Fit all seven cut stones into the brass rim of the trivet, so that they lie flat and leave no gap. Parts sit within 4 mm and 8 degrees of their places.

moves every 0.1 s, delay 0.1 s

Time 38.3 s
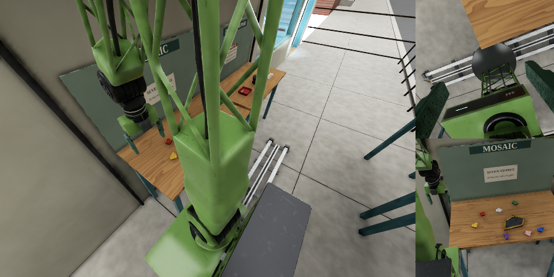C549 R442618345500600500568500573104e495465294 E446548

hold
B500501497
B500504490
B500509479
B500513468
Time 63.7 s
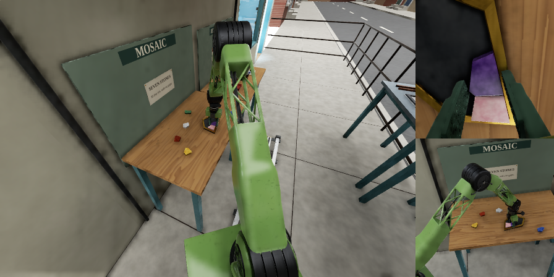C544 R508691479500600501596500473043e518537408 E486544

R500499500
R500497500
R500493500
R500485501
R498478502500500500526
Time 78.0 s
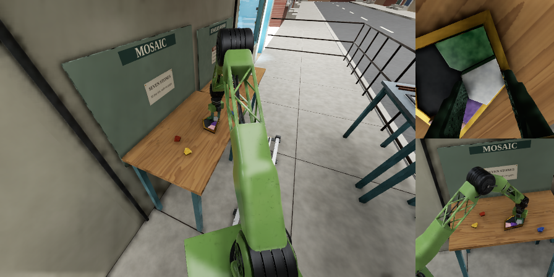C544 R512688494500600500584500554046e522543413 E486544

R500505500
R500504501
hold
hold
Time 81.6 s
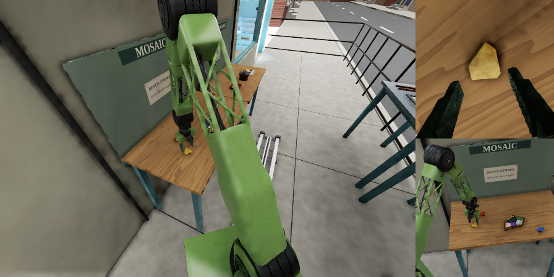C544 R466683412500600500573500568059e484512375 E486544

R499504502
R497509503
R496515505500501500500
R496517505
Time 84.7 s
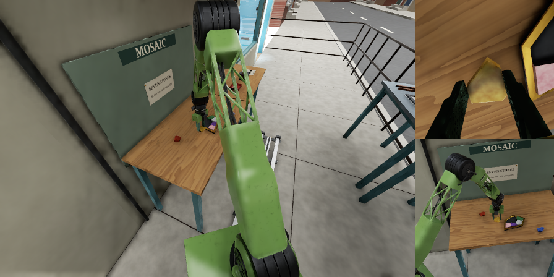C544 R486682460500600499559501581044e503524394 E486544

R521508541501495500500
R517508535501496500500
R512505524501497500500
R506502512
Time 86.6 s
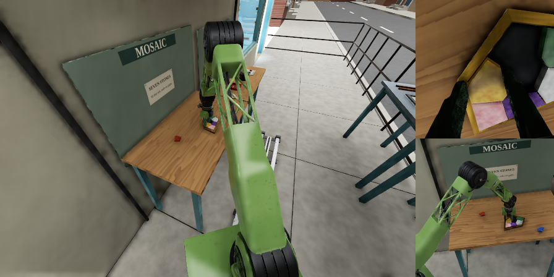C544 R496690478500600500552500585044e510537407 E486544

hold
hold
R501501500500500500510
R501501500500500500506
hold
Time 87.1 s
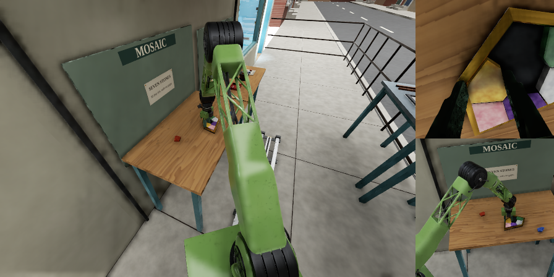C544 R496691478500600500552500585045e510537407 E486544

hold
R500498500
R500495500
R500489500
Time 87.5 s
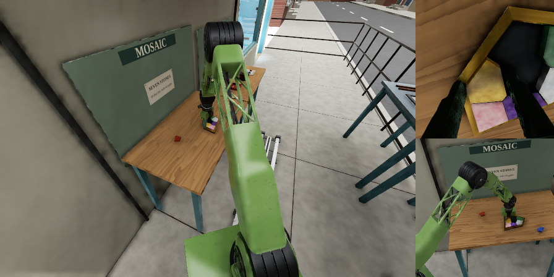C544 R496691478500600500552500585050e510537407 E486544

R501481501500501500500
R508477505500505500505
R518479513500512500500
R528486521500519500500
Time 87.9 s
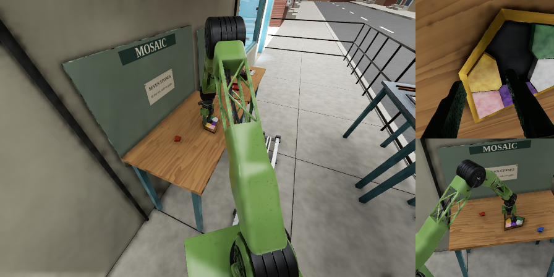C544 R497683479500600500555500584053e512533404 E486544

R536494527500525500500
R542498531500529500500
R544500532500531500500
R544501532500531500500
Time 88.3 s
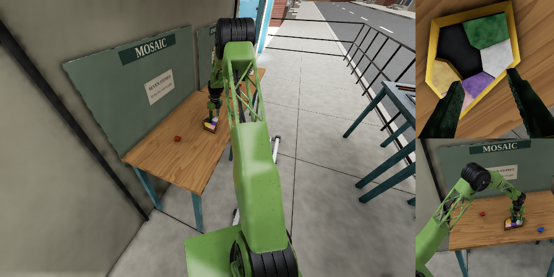C544 R512679490500600500581500559055e522536408 E486544

R544503532500530500500
R543504533500530500500
R543506532500530500500
R541507530501528499500
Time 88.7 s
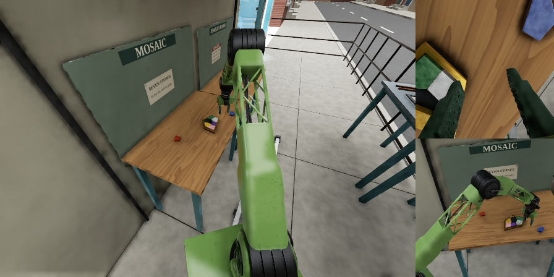C544 R531680504499600500599501516055e534544415 E486544

R537507527501525499500
R526505520500519500500
R516503511500511500500
R507501505501505500500
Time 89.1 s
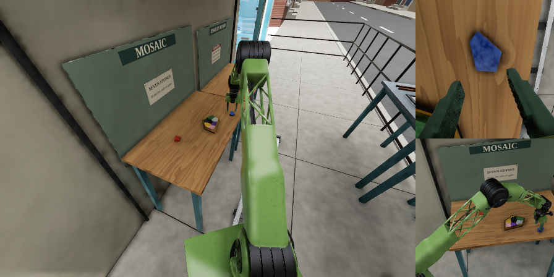C544 R547683516500600500598500479055e543554421 E486544

hold
hold
hold
hold
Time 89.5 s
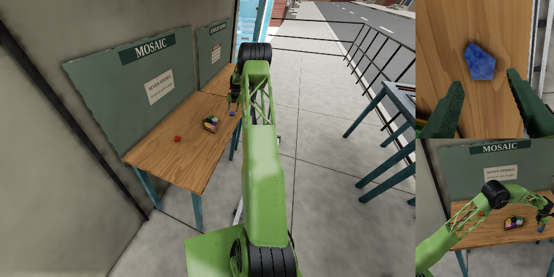C544 R549683517500600500597500475055e545555421 E486544

hold
R500504502
R501509504
R502515506
R502517507
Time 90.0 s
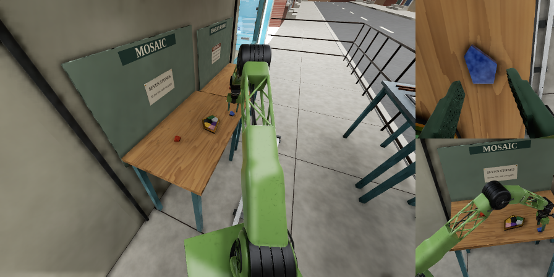C544 R549686518500600500597500475055e545557422 E486544

R501517505
R500515502
R500509500
R500506500500500500480
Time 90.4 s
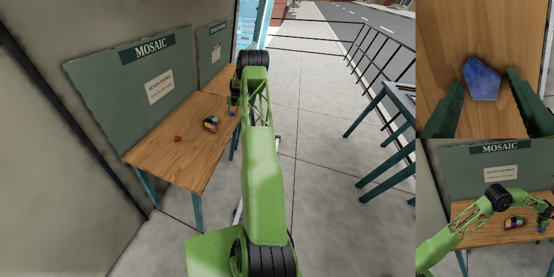C544 R549693520500600500597500475055e545563425 E486544

hold
R500502500
hold
hold
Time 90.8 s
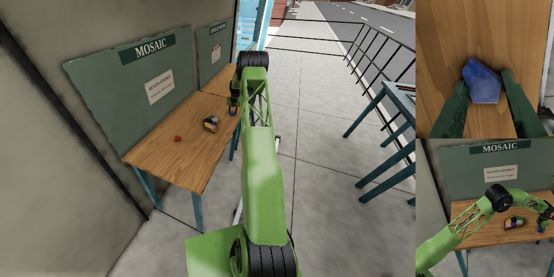C544 R549694520500600500597500475041e545564426 E486544

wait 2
R500498500
R500493500
R500484500
R499477500500499500500
R496474498500494500500
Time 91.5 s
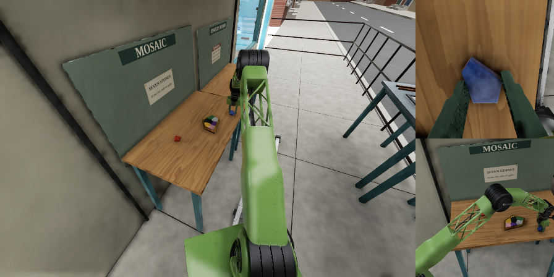C544 R549691520500600500597500475041e545562425 E486544

R491477495500486500500
R483486492500476500500
R477493490500467500500
R474498487500462499500
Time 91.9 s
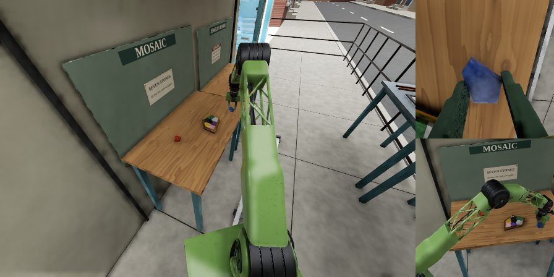C544 R545682518500600500600500496041e542555421 E486544

R474499486500460500500
R472500487499459500500
R472500487499459500500
R472500486500459500500
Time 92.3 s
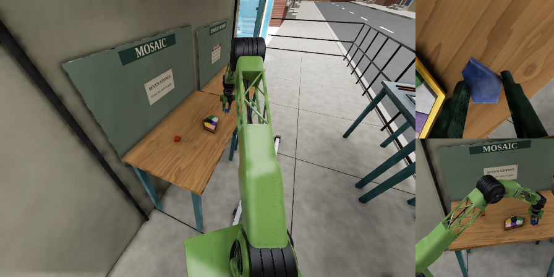C544 R533681512500600500585500553041e535550419 E486544

R473499486500459500500
R473499487500459500500
R472500487500459500500
R472499486500459500500
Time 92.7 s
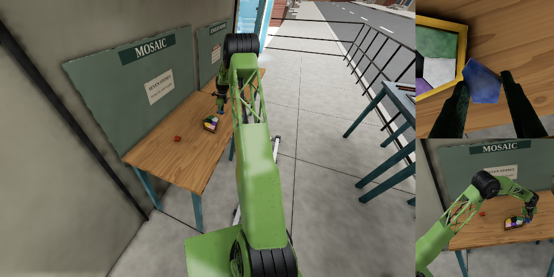C544 R521681506500600500538500593041e528546416 E486544

R472500486499459500500
R472502487499459500500
R473504487500459501500
R473506486500459501500
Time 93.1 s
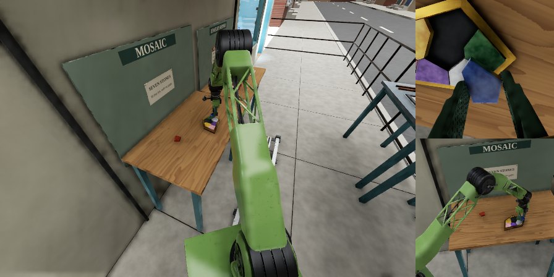C544 R509681500500600500477500597041e520543413 E486544

R473508487500460500500
R475509488500463500500
R480507490500469500500
R487504493500480500500
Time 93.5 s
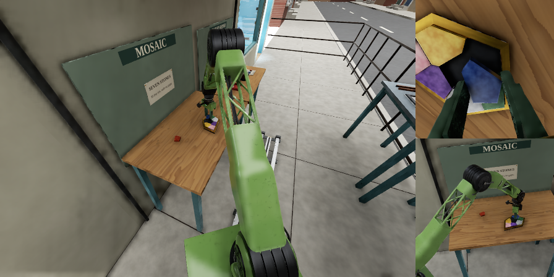C544 R498685495500600500426500567041e513543412 E486544

R493502497500490500500
R498500499500496500500
hold
R500500500
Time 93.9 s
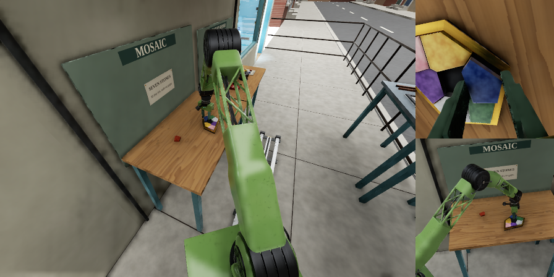C544 R494686493500600500414500551041e510543411 E486544

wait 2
R500501500
R500502500
R500504501
R500504501
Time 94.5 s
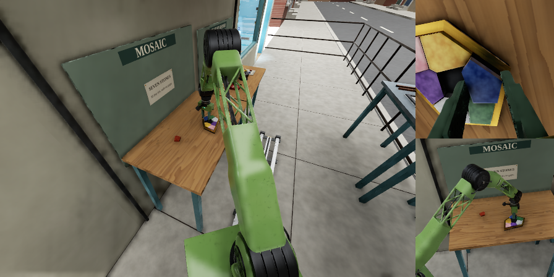C544 R494687493500600500414500551041e510543411 E486544

R500504500
R500504499
R500505500
R500505500
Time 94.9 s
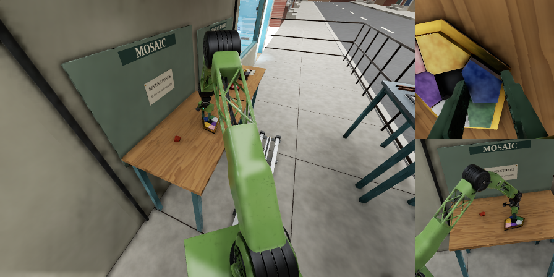C544 R494688493500600500414500551041e510544412 E486544

R500504500
R500504500
hold
hold
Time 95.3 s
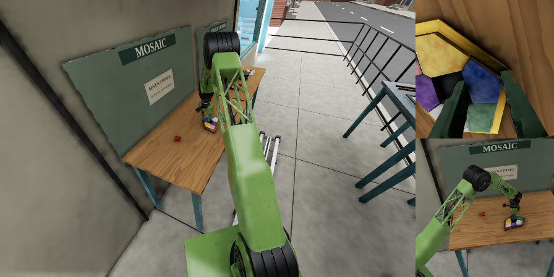C544 R494691493500600500414500551041e510545413 E486544

hold
R500500500500500500510
R500500500500500500506
hold
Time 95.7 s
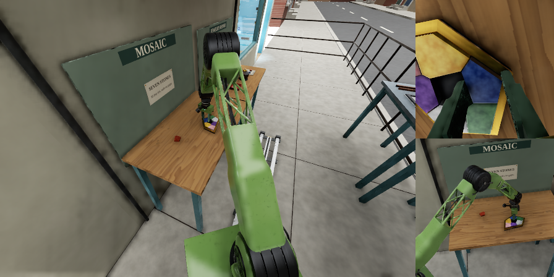C544 R494691493500600500414500551045e510546413 E486544

hold
R500499500
R500496500
R499489499
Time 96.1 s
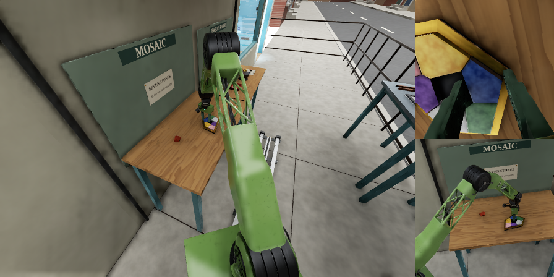C544 R494691493500600500414500551047e510546413 E486544

R499480498500501500500
R494476493500504500518
R485478486500509500500
R475485476500514500500
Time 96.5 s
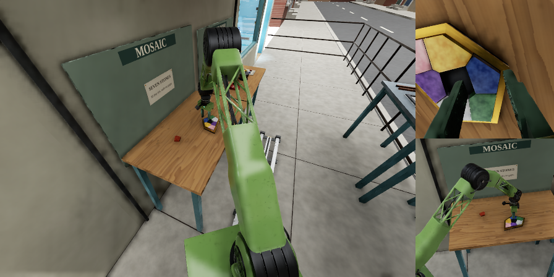C544 R493683492500600500415500553048e509540409 E486544

R466493467500519500500
R462497461500523500500
R460499459500524500500
R460500460500524500500
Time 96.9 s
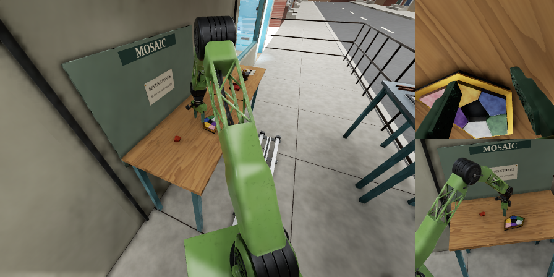C544 R479679478500600500433500574065e501532401 E486544

R459503460499524500500
R459504460499524501500
R460505460500524501500
R463506462500522500500
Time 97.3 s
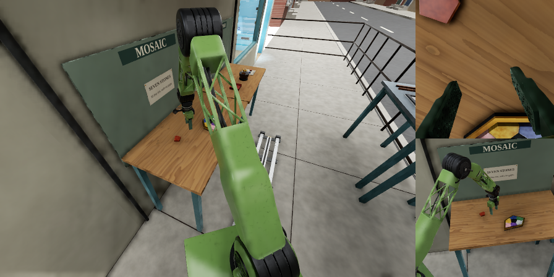C544 R462680461500600500464500593065e489527393 E486544

R466507466499520500500
R475505475499515500500
R486502486500508500500
R494501494500504500500
